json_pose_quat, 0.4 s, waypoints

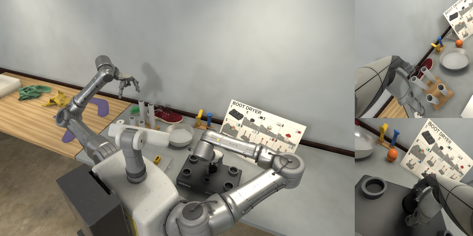R 478 -21 82, 0 0 -100, 100 0 0, 69, tips 12 8 134, 26 93 135, 7 94 135, -11 43 71. L 404 542 328, 0 0 -100, -100 0 0, 103, tips 9 8 134, 26 -111 135, 7 -112 135, -11 -43 72. Base. Camera -201 -452 993, 57 56 -60, 70 -71 -1
{"right": {"position": [0.478, -0.021, 0.082], "rotation": [0.001, 0.707, 0.707, 0.002], "gripper": 0.069, "thumb": [0.012, 0.008, 0.134], "index": [0.026, 0.093, 0.135], "middle": [0.007, 0.094, 0.135], "ring": [-0.011, 0.043, 0.071]}, "left": {"position": [0.404, 0.542, 0.328], "rotation": [0.001, 0.708, -0.706, 0.000], "gripper": 0.103, "thumb": [0.009, 0.008, 0.134], "index": [0.026, -0.111, 0.135], "middle": [0.007, -0.112, 0.135], "ring": [-0.011, -0.043, 0.072]}, "base": [0.000, 0.000, 0.000]}

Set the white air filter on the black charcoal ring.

{"right": {"position": [0.496, -0.046, 0.145], "rotation": [0.001, 0.711, 0.703, 0.002], "index": [0.026, 0.094, 0.135], "middle": [0.007, 0.093, 0.135]}, "left": {"position": [0.406, 0.585, 0.259], "rotation": [0.000, 0.746, -0.666, 0.000], "gripper": 0.076, "thumb": [0.012, -0.005, 0.134], "index": [0.026, -0.097, 0.136], "middle": [0.006, -0.095, 0.135], "ring": [-0.010, -0.043, 0.072]}}
